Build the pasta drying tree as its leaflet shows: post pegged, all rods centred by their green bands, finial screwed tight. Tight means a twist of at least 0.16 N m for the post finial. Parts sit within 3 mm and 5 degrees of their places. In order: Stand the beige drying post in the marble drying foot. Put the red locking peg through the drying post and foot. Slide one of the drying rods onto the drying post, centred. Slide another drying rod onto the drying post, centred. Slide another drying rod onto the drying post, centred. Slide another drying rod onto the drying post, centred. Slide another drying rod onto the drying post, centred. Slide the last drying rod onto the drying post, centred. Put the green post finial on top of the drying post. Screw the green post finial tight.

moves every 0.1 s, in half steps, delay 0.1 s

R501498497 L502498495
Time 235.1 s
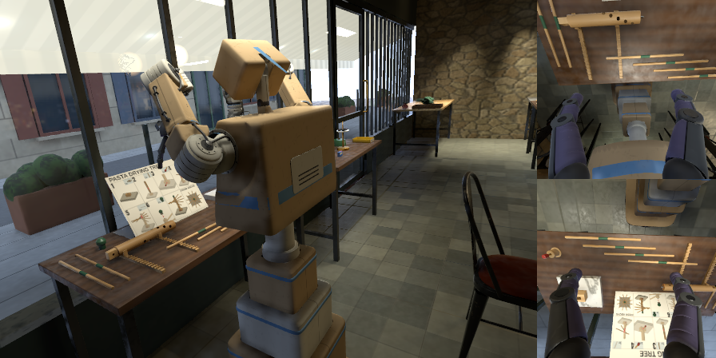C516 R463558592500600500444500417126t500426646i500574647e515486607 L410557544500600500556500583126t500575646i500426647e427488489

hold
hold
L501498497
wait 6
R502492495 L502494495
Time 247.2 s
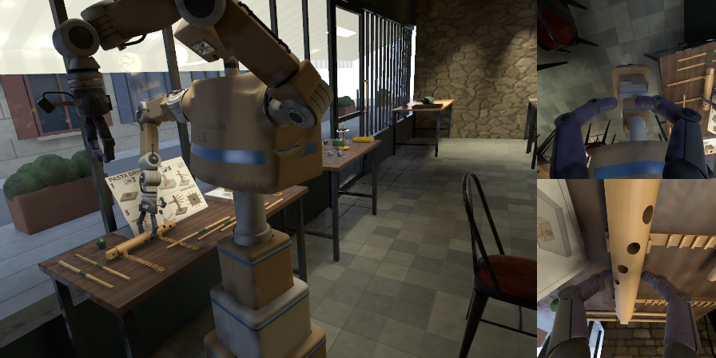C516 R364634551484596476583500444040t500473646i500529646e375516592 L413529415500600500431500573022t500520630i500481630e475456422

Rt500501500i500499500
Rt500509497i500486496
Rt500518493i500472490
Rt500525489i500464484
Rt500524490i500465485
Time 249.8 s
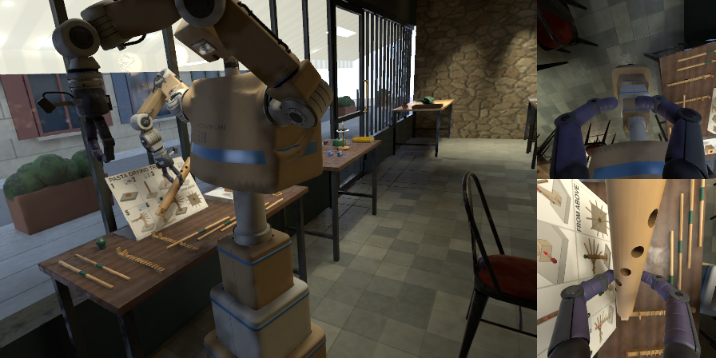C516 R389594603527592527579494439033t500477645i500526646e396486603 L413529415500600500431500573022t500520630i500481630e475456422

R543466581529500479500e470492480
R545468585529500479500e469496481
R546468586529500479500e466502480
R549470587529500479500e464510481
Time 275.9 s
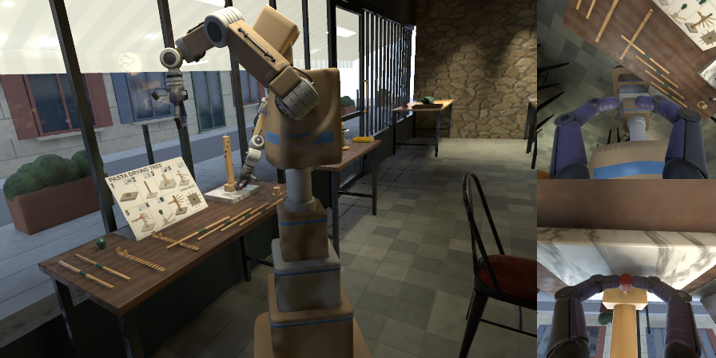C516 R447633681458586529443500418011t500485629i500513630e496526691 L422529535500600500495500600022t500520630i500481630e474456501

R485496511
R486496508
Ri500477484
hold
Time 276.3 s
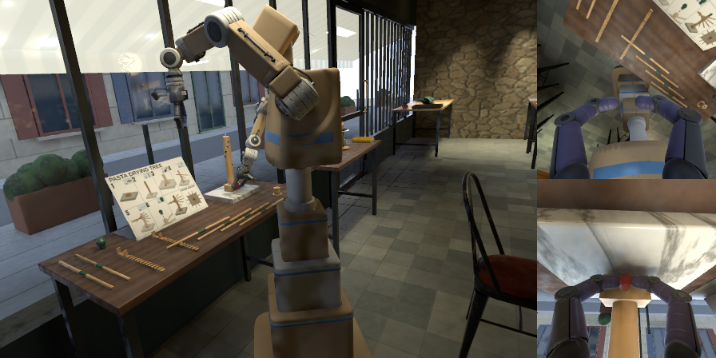C516 R443633683458586529443500418011t500485629i500513630e495526691 L422529535500600500495500600022t500520630i500481630e474456501

hold
Rt500506497i500487493
R502498499t500500499i500499500
Rt500498500i500502500
Rt500496500i500504500
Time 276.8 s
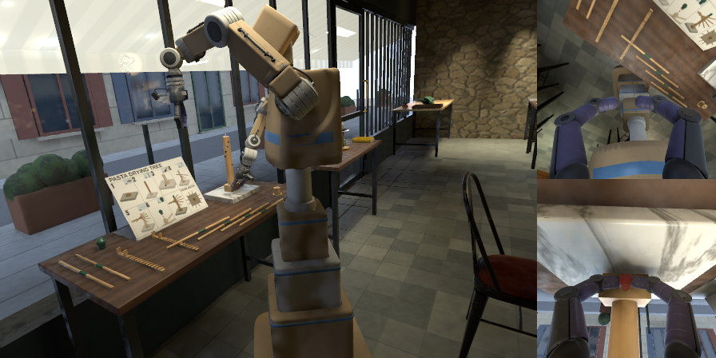C516 R443633683458586529442500418012t500484629i500513630e495526691 L422529535500600500495500600022t500520630i500481630e474456501

Rt500491501i500510499
Rt500491502i500511500
Rt500496500i500507500
Rt500501500
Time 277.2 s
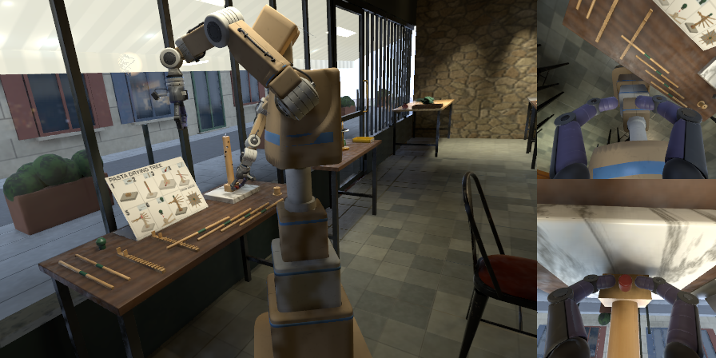C516 R443634684458586529443500418029t500476630i500521630e495526691 L422529535500600500495500600022t500520630i500481630e474456501

hold
Ri500499500
hold
hold
R511486491t500501499i500498499
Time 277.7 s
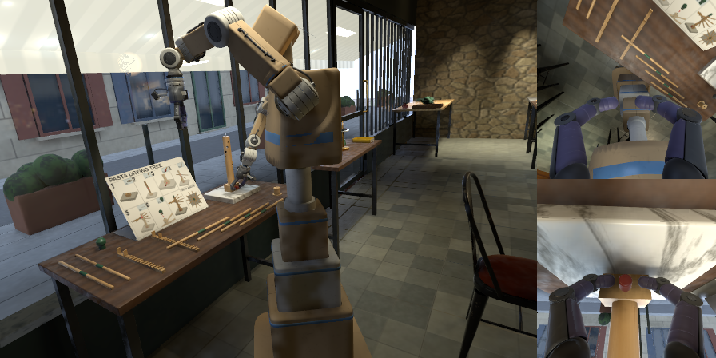C516 R443634684458586529443500418030t500477630i500523630e495526691 L422529535500600500495500600022t500520630i500481630e474456501

R520474482t500506497i500491496
R529460465501498502500t500502499i500497499
R531452448500494500500t500506498i500490496
R512464436497484499500t500499501i500500501
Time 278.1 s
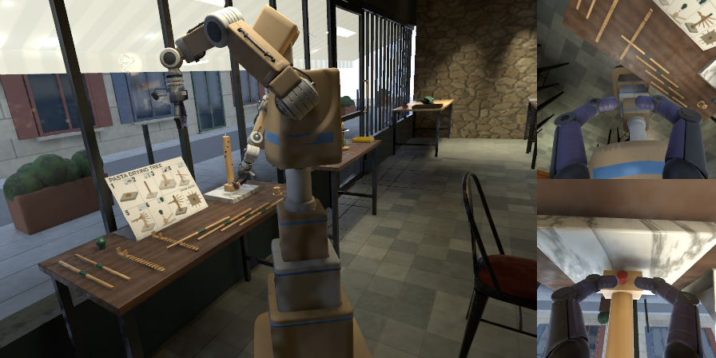C516 R448627678457586529444500417021t500480628i500518628e498523692 L422529535500600500495500600022t500520630i500481630e474456501

R492482429496472500500t500504499i500492498
R483492425494464501500t500499502i500504503
R480494424494464501500
R478494420494464501500
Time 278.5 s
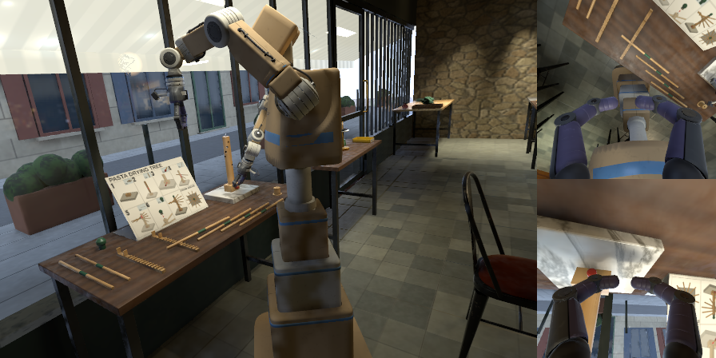C516 R446624662453587516463497407016t500482629i500515629e498523692 L422529535500600500495500600022t500520630i500481630e474456501

R477496419494464501500
R478498420493464499500t500499500e467514486
R475500420493462499500e462512485
R473500419493464499500
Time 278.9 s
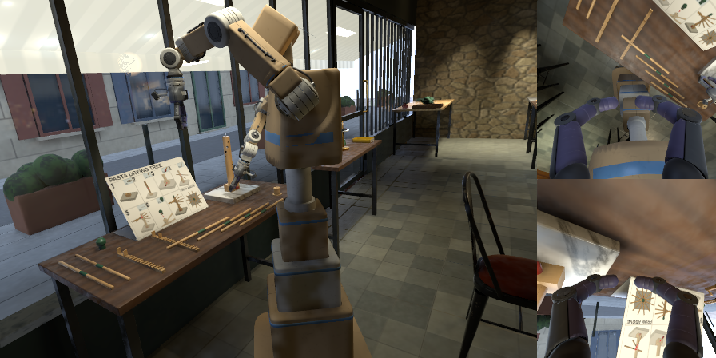C516 R440624644451587499489492401021t500481630i500518630e492526690 L422529535500600500495500600022t500520630i500481630e474456501

R475502420493464499500
R474502418493464499500
R475502420495464498500
R474502418495464498500
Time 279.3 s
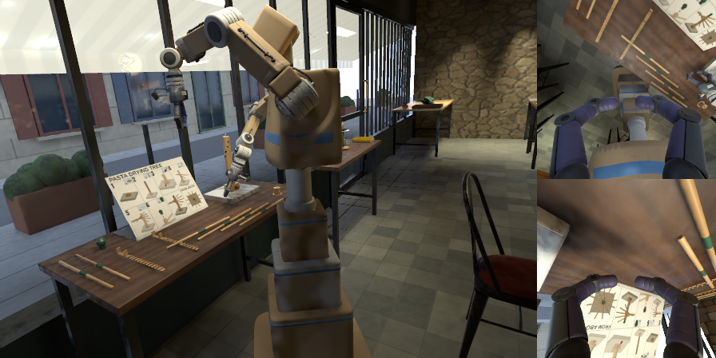C516 R433626624455587479520487403022t500480630i500519630e481532684 L422529535500600500495500600022t500520630i500481630e474456501

R473502419493466499500
R474504418495464498500
R476506417495464498500e444512453
R477506419495464498500
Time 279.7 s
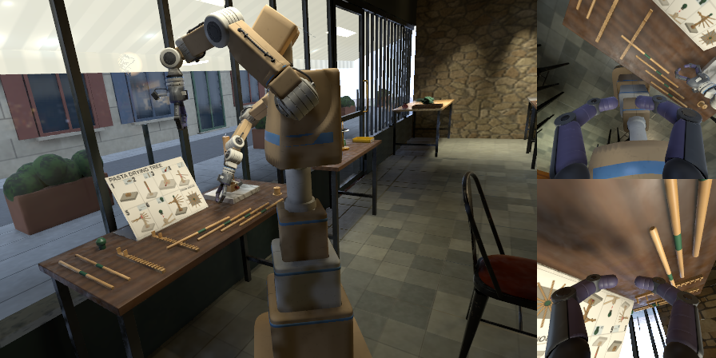C516 R427627606463586464545482413022t500480630i500519630e471535675 L422529535500600500495500600022t500520630i500481630e474456501

R477506419495464498500
R478506420494464497500
R480508419494464497500
R484508422495464498500
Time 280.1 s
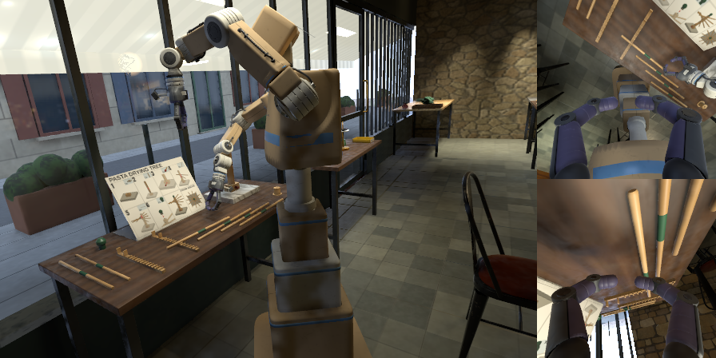C516 R422630588477584451567477429022t500480630i500519630e460538663 L422529535500600500495500600022t500520630i500481630e475456501

R487510427495466498500
R493508442496472497500
R498506460497480499500
R501502477498490501500
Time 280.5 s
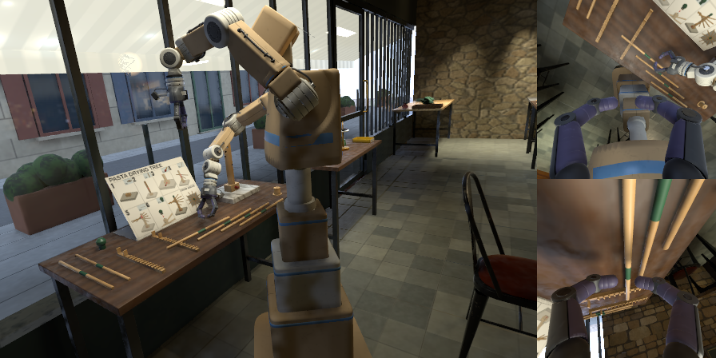C516 R420632575489583445580474446022t500480630i500519630e454540650 L422529535500600500495500600022t500520630i500481630e475456501

hold
hold
hold
hold
hold
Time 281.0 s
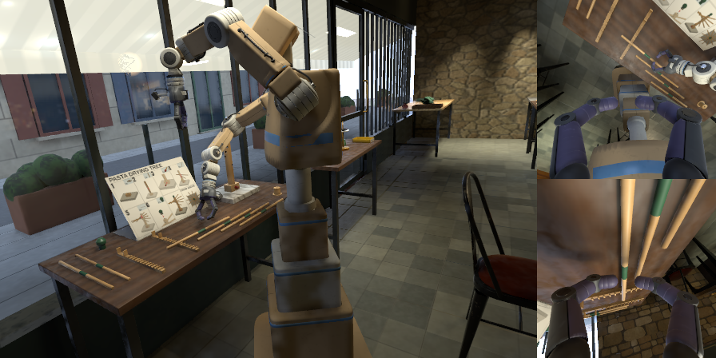C516 R420632574490583445581474447022t500480630i500519630e454541650 L422529535500600500495500600022t500520630i500481630e475456501

R500498500
hold
hold
hold
R506516499
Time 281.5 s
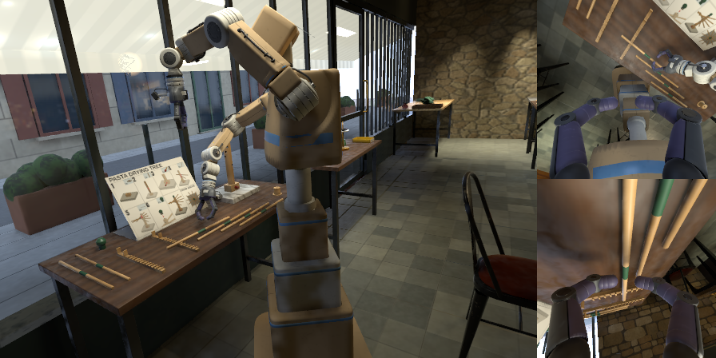C516 R420632574490583445581474447022t500480630i500519630e454541649 L422529535500600500495500600022t500520630i500481630e475456501

R508534498
R505536497
R507528496
R507522496
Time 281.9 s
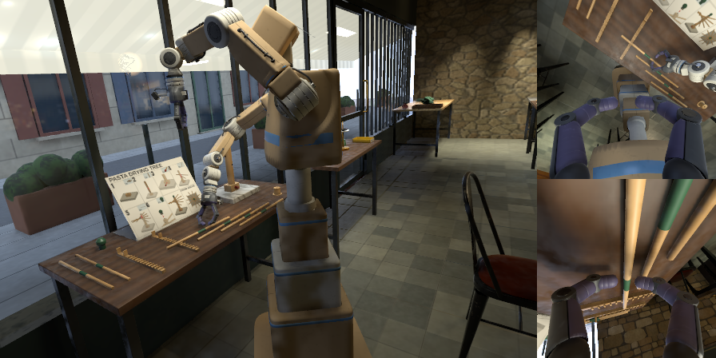C516 R421639574490583444581474447022t500480630i500519630e455545647 L422529535500600500495500600022t500520630i500481630e475456501

R507518496
hold
hold
Rt500500501
